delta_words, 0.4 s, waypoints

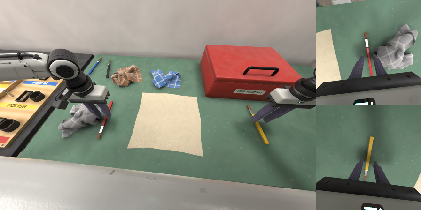R 453 430 233, 0 100 0, -100 0 6, 40. L -244 433 253, 0 100 -1, -100 0 5, 36. Base. Head 6 54. Camera 1268, 0 81 58, 100 0 0

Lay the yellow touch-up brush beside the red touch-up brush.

R right 2 down 23 near 1 tipaway 0 close 2 L down 20 tipaway 1 B500500500
